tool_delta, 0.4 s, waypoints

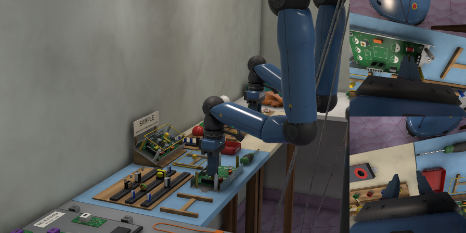R 324 530 2061, 0 100 0, -42 0 -91, 45. L 124 607 1648, 0 100 0, -43 0 -90, 4. Base. Camera 650, 0 24 97, 100 1 0

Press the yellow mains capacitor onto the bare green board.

R498500501500500500500 L500500506500500500503 B500500500
